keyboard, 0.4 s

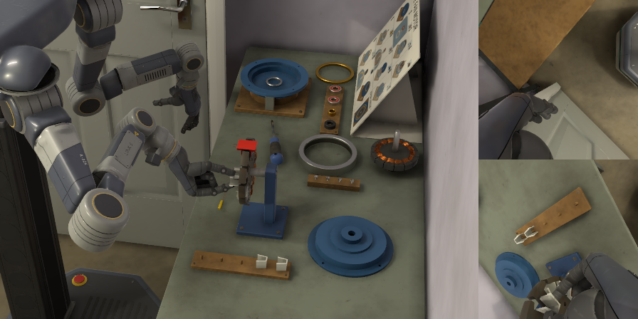R -26 1120 1371, 99 10 9, -8 97 -22, 6, tips 15 30 125, 16 59 126, 7 45 63, -10 43 56, -22 41 52. L -204 1339 1937, -67 68 31, -68 -73 12, 96, tips 15 12 123, 21 -106 124, 4 -106 125, -12 -107 122, -28 -104 102. Base. Camera 2082, 0 61 79, 100 0 0

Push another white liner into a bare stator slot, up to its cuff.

R> d3 s1 x6
